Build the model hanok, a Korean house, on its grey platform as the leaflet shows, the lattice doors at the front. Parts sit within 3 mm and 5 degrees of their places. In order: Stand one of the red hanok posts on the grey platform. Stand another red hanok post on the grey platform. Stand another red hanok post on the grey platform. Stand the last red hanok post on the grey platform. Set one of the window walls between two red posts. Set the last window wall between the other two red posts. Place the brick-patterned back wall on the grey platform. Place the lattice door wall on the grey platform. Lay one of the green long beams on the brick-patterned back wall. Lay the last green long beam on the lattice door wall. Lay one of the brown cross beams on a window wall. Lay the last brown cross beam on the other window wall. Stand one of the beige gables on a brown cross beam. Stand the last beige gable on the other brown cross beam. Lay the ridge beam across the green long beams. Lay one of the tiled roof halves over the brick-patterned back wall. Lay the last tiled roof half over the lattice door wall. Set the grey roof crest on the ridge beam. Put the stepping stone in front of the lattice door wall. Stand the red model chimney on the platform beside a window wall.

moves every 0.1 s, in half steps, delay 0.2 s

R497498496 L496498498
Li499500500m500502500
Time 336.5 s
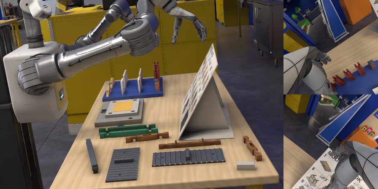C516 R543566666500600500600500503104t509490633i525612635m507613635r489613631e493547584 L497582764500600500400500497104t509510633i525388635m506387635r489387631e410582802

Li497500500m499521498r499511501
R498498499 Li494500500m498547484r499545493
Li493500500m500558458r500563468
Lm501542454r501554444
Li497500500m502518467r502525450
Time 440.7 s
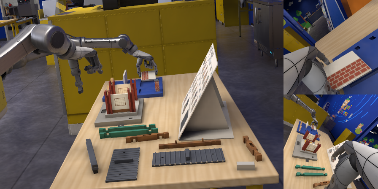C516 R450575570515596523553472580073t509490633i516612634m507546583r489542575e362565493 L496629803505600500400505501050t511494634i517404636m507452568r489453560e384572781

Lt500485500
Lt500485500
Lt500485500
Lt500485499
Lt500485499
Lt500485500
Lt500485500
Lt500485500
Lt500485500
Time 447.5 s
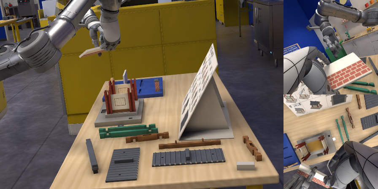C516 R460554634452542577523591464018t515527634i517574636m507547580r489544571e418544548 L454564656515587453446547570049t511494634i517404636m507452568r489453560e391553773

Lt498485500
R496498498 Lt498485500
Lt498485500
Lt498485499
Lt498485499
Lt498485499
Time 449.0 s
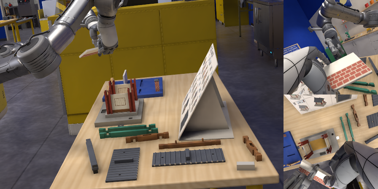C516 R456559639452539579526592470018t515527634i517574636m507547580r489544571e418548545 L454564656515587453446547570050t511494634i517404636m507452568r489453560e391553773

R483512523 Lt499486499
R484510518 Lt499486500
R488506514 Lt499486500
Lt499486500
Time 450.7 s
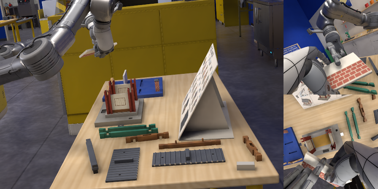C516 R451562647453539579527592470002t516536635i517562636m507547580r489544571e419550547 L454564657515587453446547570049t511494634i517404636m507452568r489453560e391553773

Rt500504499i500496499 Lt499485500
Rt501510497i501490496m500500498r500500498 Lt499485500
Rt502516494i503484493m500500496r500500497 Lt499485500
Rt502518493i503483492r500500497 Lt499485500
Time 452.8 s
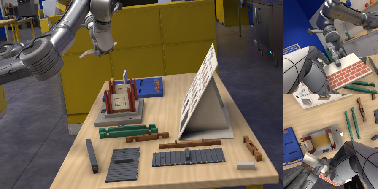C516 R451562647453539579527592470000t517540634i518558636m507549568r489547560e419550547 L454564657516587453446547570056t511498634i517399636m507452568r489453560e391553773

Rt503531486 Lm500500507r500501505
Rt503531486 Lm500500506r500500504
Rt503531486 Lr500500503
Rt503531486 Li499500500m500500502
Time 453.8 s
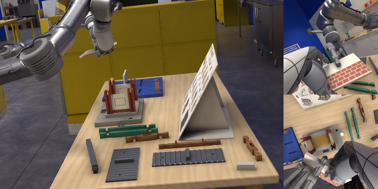C516 R451563647453539579527592470000t517540634i518558636m507549568r489547560e419550547 L454563657516587453446547570068t509507634i516391635m507453580r489456571e391552773

Rt503531486 L486440540
Rt503531486 L490456553502500501500e465478520
Rt503531486 L495480570504500500500
Rt503531486 L499508588509498500500
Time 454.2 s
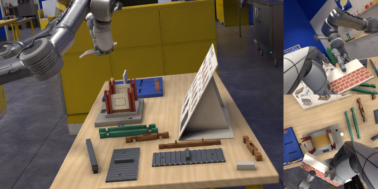C516 R451562647452539579527592470000t517540634i518558636m507549568r489547560e419550547 L452553663516587453446547570068t509507634i516391635m507453580r489456571e386548776

Rt503531486 L500526599509498500500
Rt503531486 L500530604508498502500
Rt503531486 L503530603510498503500
Rt503531486 L503530603511500501500e452504522
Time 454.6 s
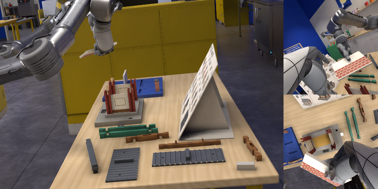C516 R451563647453539579527592470000t517540634i518558636m507549568r489547560e419550547 L452554681517589457446545571068t509507634i516391635m507453580r489456571e375547783

Rt503531486 L503530603511500501500
Rt503531486 L501530602511498501500
Rt503531486 L502530600511498501500
Rt503531486 L503530601511498501500
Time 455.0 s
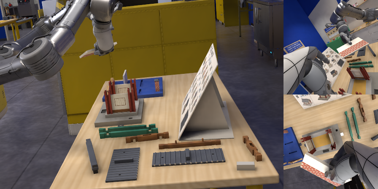C516 R451562647453539579527592470000t517540634i518558636m507549568r489547560e419550547 L453560704517591463445540573068t509507634i516391635m507453580r489456571e362549789

Rt503531486 L503530603512498502500
Rt503531486 L503530603512498502500
Rt503531486 L502530600511498501500e482500504
Rt503531486 L503530598511498501500e487498502
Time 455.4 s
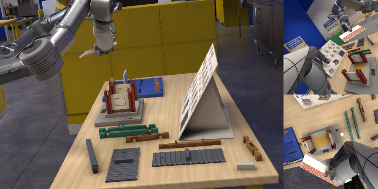C516 R451562647453539579527592470000t517540634i518558636m507549568r489547560e419550547 L454567727517594469444535575068t509507634i516391635m507453580r489456571e354550792

Rt503531486 L500524586509498500500
Rt503531486 L500518561506498501500
Rt503531486 L499510536
Rt503531486 L500502513504500502500
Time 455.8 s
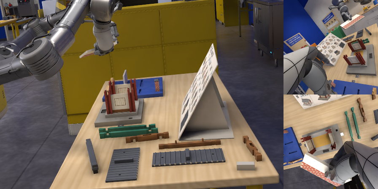C516 R451562647453539579527592470000t517540634i518558636m507549568r489547560e419550547 L455574748517595476443530576068t509507634i516391635m507453580r489456571e349549793

Rt503531486
Rt503531486
Rt503531486
Rt503531486
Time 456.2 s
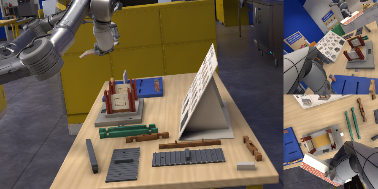C516 R451563647453539579527592470000t517540634i518558636m507549568r489547560e419550547 L455575753516596477442528577068t509507634i516391635m507453580r489456571e349550793

Rt503531486
Rt503531486 L497498496
Rt503531486
Rt503531486 L497496496
Rt503531486
Rt503531486
Rt503531486
R500494500499498497500t503531486
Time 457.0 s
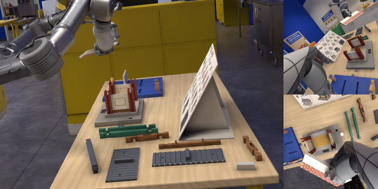C516 R451562647453539579527592470000t517540634i518558636m507549568r489547560e419550547 L455575753516596478442528577068t509507634i516391635m507453580r489456571e349550793

R505490503496496491500t503531486
R511496508491494482500t503531486
R516506513489492474500t503531486
R519512515487490468500t503531486
R522516514487488468500t503531486e507486526
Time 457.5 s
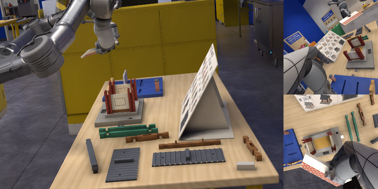C516 R453562648453545576533589468000t517540634i518558636m507549568r489547560e419548549 L455575752516596478442528577068t509507634i516391635m507453580r489456571e349550793

R523516517485486468500t503531486
R520516517484486469500t503531486
R520516517484484469500t503531486
R521518516484482469500t503531486
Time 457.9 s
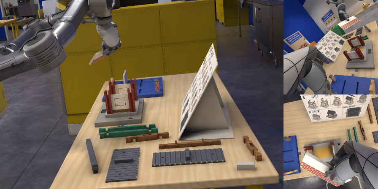C516 R458566651458562566555575464000t517540634i518558636m507549568r489547560e421545554 L455575752516596478442528577068t509507634i516391635m507453580r489456571e349550793

R521518516484482471500t503531486
R520518517484484471500t503531486
R522518518484484471500t503531486
R520518517484482471500t503531486
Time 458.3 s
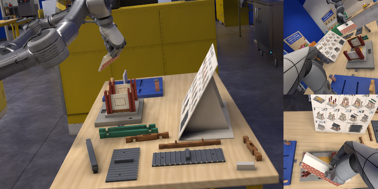C516 R464571654465578553574557465000t517540634i518558636m507549568r489547560e422544560 L455575753516596478442528577068t509507634i516391635m507453580r489456571e349550793

R520518517484482471500t503531486
R521520516484482471500t503531486
R519520515484482471500t503531486
R518520516483480473500t503531486
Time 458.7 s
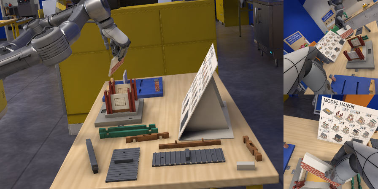C516 R469575658477589538588536469000t517540634i518558636m507549568r489547560e424544566 L455575753516596478442528577068t509507634i516391635m507453580r489456571e349550793

R520520517482480475500t503531486
R520522517481480476500t503531486
R518526516480480478500t503531486
R515530515482482482500t503531486
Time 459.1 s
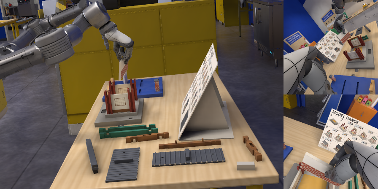C516 R475581661490597523597515479000t517540634i518558636m507549568r489547560e425544571 L455575753516596478442528577068t509507634i516391635m507453580r489456571e349550793

R511534508489488487500t503531486
R505534503495494493500t503531486
R501522498t503531486
Rt503531486e501500503
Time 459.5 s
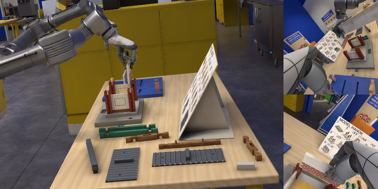C516 R479587664500600509600500491000t517540634i518558636m507549568r489547560e426547575 L455575753516596478442528577068t509507634i516391635m507453580r489456571e349550793

Rt503531486i506469483
Rt503531486
Rt503531486
R496492495t503531486i506469484
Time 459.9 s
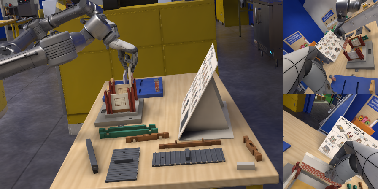C516 R480590664502600508600499492000t517540634i518558636m507549568r489547560e426547575 L455575752516596478442528577068t509507634i516391635m507453580r489456571e349550793

R495484493503500499500t503531486
Rt503531486
Rt503531486
Rt503531486
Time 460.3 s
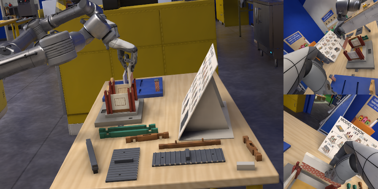C516 R479589663502600509600499492000t517540634i518557636m507549568r489547560e426547574 L455575753516596478442528577068t509507634i516391635m507453580r489456571e349550793

R498498499t503531486
Rt503531486
R496502498t503531486
R498510499503500499500t503531486
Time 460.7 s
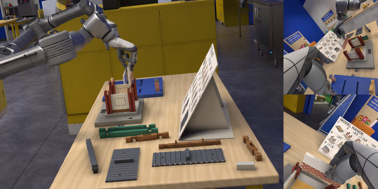C516 R479589663502600510600499492000t517540634i518557636m507549568r489547560e426547574 L455575753516596478442528577068t509507634i516391635m507453580r489456571e349550793

R498516499t503531486
R499520497t503531486
R496530498t503531486
R496542498t503531486
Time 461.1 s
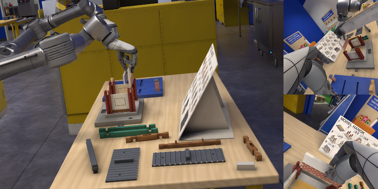C516 R479591663502599511600499492000t517540634i518557636m507549568r489547560e426549574 L455575753516596478442528577068t509507634i516391635m507453580r489456571e349550793

R497552496t503531486
R499554497t503531486
R499554497t503531486e504530500
R498554499t503531486
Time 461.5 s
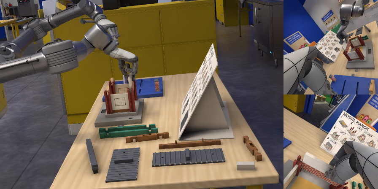C516 R479601663502599511600499492000t517540634i518557636m507549568r489547560e427554573 L455575753516596478442528577068t509507634i516391635m507453580r489456571e349550793

R496546498t503531486
R496538498t503531486
R498526499t503531486i506469483
R498518499t503531486
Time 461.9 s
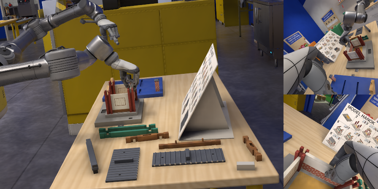C516 R479612663502599510600499492000t517540634i518557636m507549568r489547560e428560573 L455575753516596478442528577068t509507634i516391635m507453580r489456571e349550793

R499508497t503531486
R497502496t503531486
Rt503531486
Rt503531486
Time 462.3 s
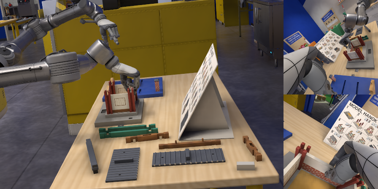C516 R479615664502599511600498492000t517540634i518557636m507549568r489547560e428563573 L455575753516596478442528577068t509507634i516391635m507453580r489456571e349550793

Rt502525490i504475488 Lt500499500i500499500
Rt501510497i502490496 L500490500502498501500t501495500i501503500
R499504497t500499500i499500500 L502484505501492503500t501492500i500506500
Ri499500500 L504494513502484505500t501490500i500508500
R497502496t500499500i499500500 L509512523503476508500t502490500
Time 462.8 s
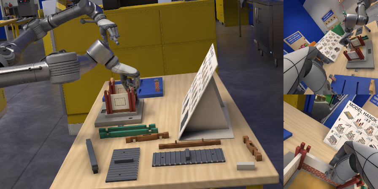C516 R479615664502599511600498492000t517540634i519558636m507549568r489547560e428563573 L455575753516596478442527576066t510505634i516393636m507453580r489456571e350550793

R496498498i500500499 L510526528503470511500t502490500i500502498
R498496499t500498499i500502499 L511532531505468512500t502489500i500504499
R498494499t499495499i500508499m500500502r500499503 L511536531506466510500t502489500i500507499
Rt499491499i499513499m500497505r500499505 L512538529507466508500t502490500i500510500
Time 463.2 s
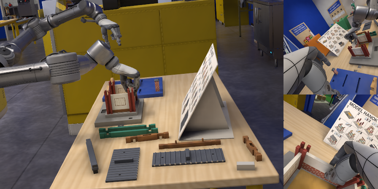C516 R479616663502599511600499492001t516537635i517559636m507549568r489547560e428564573 L457577758513597482428522566049t512492634i516402636m507453580r489456571e348549794

R497494496t499490500i499513500m500500506r500499506 L512540529507466508500t501491500i500510500
R497492496t498490500i499511500m500498506r500499506 L514540530506466510500t501492500i500511500
R498476499t499492501i500508501m500500507r500498505 L513540532506466510500i500511500
R497456496500498500500t499496500m500500506r500498504 L513542532507466508500t500501500i500505500
